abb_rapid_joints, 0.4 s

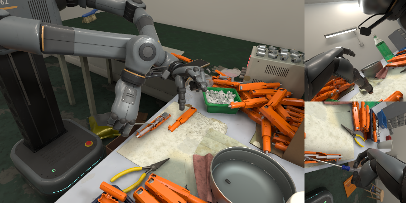R joints 86 21 -85 58 78 -105 95, 627 -78 797, -50 -6 -87, 56 -79 -26, 0, tips 16 34 107, 25 56 109, 6 45 64, -14 43 56. L joints 58 52 -70 84 113 22 -28, 774 102 853, 69 -49 -53, -52 18 -84, 73, tips 33 14 121, 30 -110 121, 6 -40 65, -13 -38 59. Torso joints 513. Camera 956 -388 1192, -46 67 -57, 82 58 2
T_ROB_R: MoveAbsJ [85.8,20.7,-85.0,58.0,78.2,-105.3,95.5], vmax, fine, tool0;
T_ROB_R: g_MoveTo 0.1;
T_ROB_R: Set_thumb [16.3,33.6,107.4];
T_ROB_R: Set_index [24.7,55.9,108.8];
T_ROB_R: Set_middle [5.6,44.7,63.6];
T_ROB_R: Set_ring [-13.6,43.0,56.3];
T_ROB_L: MoveAbsJ [58.3,52.3,-69.6,84.3,113.3,22.4,-27.6], vmax, fine, tool0;
T_ROB_L: g_MoveTo 73.2;
T_ROB_L: Set_thumb [33.1,14.4,121.0];
T_ROB_L: Set_index [29.6,-110.4,120.7];
T_ROB_L: Set_middle [5.6,-40.2,64.5];
T_ROB_L: Set_ring [-13.0,-37.6,59.3];
Set_torso [512.5];

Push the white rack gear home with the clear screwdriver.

T_ROB_R: MoveAbsJ [85.7,20.7,-84.7,58.0,78.4,-105.8,96.6], vmax, fine, tool0;
T_ROB_R: g_MoveTo 0.0;
T_ROB_R: Set_thumb [19.4,45.7,102.3];
T_ROB_R: Set_index [23.7,42.1,98.1];
T_ROB_R: Set_middle [5.6,44.7,63.5];
T_ROB_R: Set_ring [-13.5,43.1,56.3];
T_ROB_L: g_MoveTo 73.3;
T_ROB_L: Set_thumb [32.9,14.8,120.8];
T_ROB_L: Set_index [29.6,-110.2,120.7];
T_ROB_L: Set_middle [5.6,-40.2,64.4];
T_ROB_L: Set_ring [-12.8,-37.7,59.2];
